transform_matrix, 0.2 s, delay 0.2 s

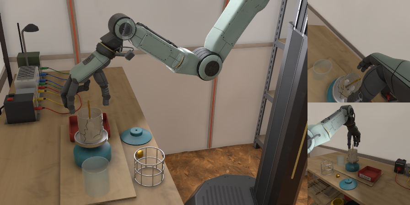R 651 299 221, 0 0 -100, 89 46 0, 90, tips 20 2 149, 31 110 150, 8 110 150, -13 48 79. Base. Camera 406 1183 698, 4 -89 -46, -100 -6 2
matrix: -0.461 0.887 -0.003 0.651 0.887 0.461 0.000 0.299 0.001 -0.002 -1.000 0.221; gripper: 0.090; thumb: 0.020 0.002 0.149; index: 0.031 0.110 0.150; middle: 0.008 0.110 0.150; ring: -0.013 0.048 0.079
base: 0.000 0.000 0.000

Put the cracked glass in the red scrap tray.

matrix: -0.459 0.888 0.000 0.650 0.888 0.459 0.000 0.300 0.000 0.000 -1.000 0.187; middle: 0.008 0.111 0.150; ring: -0.013 0.048 0.080
